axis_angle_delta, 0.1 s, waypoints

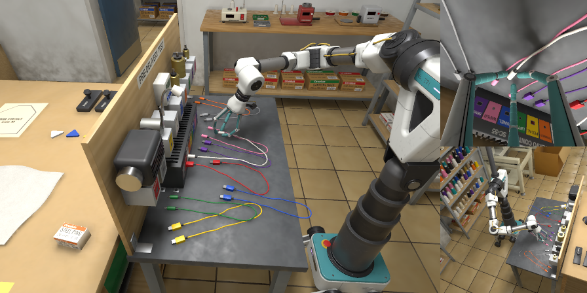R 595 -334 15, 40 -5 -92, 14 99 0, 26, tips 0 -22 199, 13 8 198, -18 10 200. Base. Camera 561 629 740, 3 -77 -64, -100 -4 1

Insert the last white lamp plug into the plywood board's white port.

position: -2.0 0.2 -0.3; rotation: -0.14 0.79 0.60 0.6; gripper: 3.6; thumb: 0.0 0.0 0.0; index: 1.7 0.4 0.4; middle: 0.0 0.0 0.0
base: 0.0 0.0 0.0
